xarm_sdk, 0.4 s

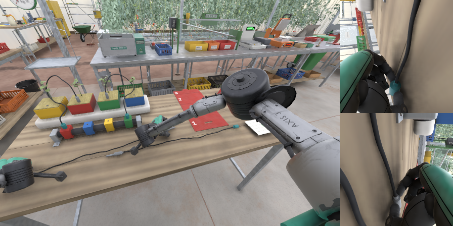R 552 -148 863, 12 -74 -66, 99 16 1, 5, tips 17 31 106, 18 60 108, 6 43 74, -10 40 66, -22 39 59. L 458 450 862, -11 73 -67, -99 -15 0, 8, tips 17 -30 106, 18 -61 108, 6 -43 74, -10 -40 66, -21 -39 60. Base. Head -16 35. Camera 121 -24 1350, 74 -23 -64, -28 -96 2
right.set_servo_cartesian([552.0, -148.0, 862.7, 179.1, 48.9, 98.4])
right.set_gripper_position(47)
right.move_thumb(17.4, 31.5, 106.3)
right.move_index(18.4, 60.2, 108.0)
right.move_middle(6.2, 43.4, 74.2)
right.move_ring(-9.9, 39.8, 66.0)
right.move_little(-21.7, 39.1, 59.3)
left.set_servo_cartesian([457.5, 450.0, 862.4, 179.8, 47.7, -81.4])
left.set_gripper_position(69)
left.move_thumb(17.4, -29.7, 106.3)
left.move_index(17.9, -61.3, 107.9)
left.move_middle(6.3, -43.5, 74.3)
left.move_ring(-9.8, -40.1, 66.2)
left.move_little(-21.1, -38.9, 59.5)
base.move(0.0, 0.0, 0.0)
head.move(-16.2, 35.1)

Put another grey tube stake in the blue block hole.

right.set_servo_cartesian([550.9, -148.5, 864.5, 179.3, 48.8, 98.4])
right.set_gripper_position(0)
right.move_thumb(18.2, 37.7, 103.6)
right.move_index(19.2, 51.5, 104.4)
right.move_middle(6.2, 43.4, 72.2)
right.move_ring(-9.9, 40.8, 65.0)
right.move_little(-20.7, 39.1, 58.3)
left.set_servo_cartesian([458.0, 450.0, 864.3, 179.9, 47.8, -81.3])
left.set_gripper_position(0)
left.move_thumb(18.2, -40.4, 101.8)
left.move_index(20.0, -49.9, 102.4)
left.move_middle(6.4, -43.5, 71.3)
left.move_ring(-9.8, -40.1, 63.2)
left.move_little(-21.1, -38.9, 57.5)
